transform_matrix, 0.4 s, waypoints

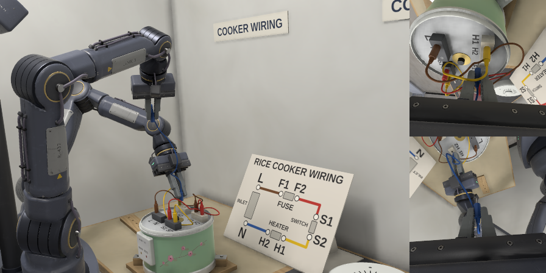R 374 -32 465, 8 54 -84, -99 17 2, 10. L 447 -6 216, 7 -53 -84, 99 17 -3, 10. Base. Camera 17 -1198 606, 40 90 -17, 91 -41 -7
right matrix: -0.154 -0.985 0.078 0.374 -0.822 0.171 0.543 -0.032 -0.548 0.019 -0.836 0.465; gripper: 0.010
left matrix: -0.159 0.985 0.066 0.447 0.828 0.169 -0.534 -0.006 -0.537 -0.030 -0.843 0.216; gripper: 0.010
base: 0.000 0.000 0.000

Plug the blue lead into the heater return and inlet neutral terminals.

right gripper: 0.000
left matrix: -0.159 0.985 0.066 0.451 0.829 0.169 -0.534 -0.005 -0.537 -0.030 -0.843 0.208; gripper: 0.000
